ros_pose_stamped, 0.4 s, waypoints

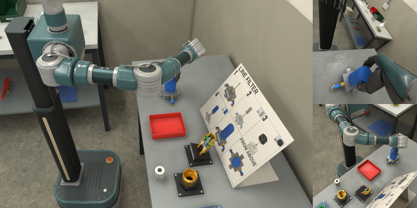R 504 88 117, 0 0 -100, -77 64 0, 50, tips 15 14 125, 24 79 125, 6 79 126, -10 40 65, -21 39 59. Base. Camera 425 -958 968, 1 71 -70, 100 0 1
pose: {position: {x: 0.5035, y: 0.0885, z: 0.1167}, orientation: {x: -0.422, y: 0.907, z: 0.001, w: 0.001}}
gripper: {position: 0.0502}
thumb: {thumb_x: 0.0152, thumb_y: 0.0135, thumb_z: 0.1246}
index: {index_x: 0.0240, index_y: 0.0788, index_z: 0.1254}
middle: {middle_x: 0.0061, middle_y: 0.0787, middle_z: 0.1257}
ring: {ring_x: -0.0098, ring_y: 0.0404, ring_z: 0.0646}
little: {little_x: -0.0211, little_y: 0.0392, little_z: 0.0587}
base: {forward: 0.0000, left: 0.0000, turn_left: 0.000}

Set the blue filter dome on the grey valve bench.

pose: {position: {x: 0.5026, y: 0.0882, z: 0.1162}, orientation: {x: -0.526, y: 0.851, z: 0.003, w: 0.001}}
gripper: {position: 0.0333}
thumb: {thumb_x: 0.0193, thumb_y: 0.0577, thumb_z: 0.1105}
index: {index_x: 0.0218, index_y: 0.0555, index_z: 0.1203}
middle: {middle_x: 0.0052, middle_y: 0.0546, middle_z: 0.1174}
ring: {ring_x: -0.0098, ring_y: 0.0404, ring_z: 0.0605}
little: {little_x: -0.0200, little_y: 0.0392, little_z: 0.0545}
base: {forward: -0.0001, left: -0.0002, turn_left: 0.000}
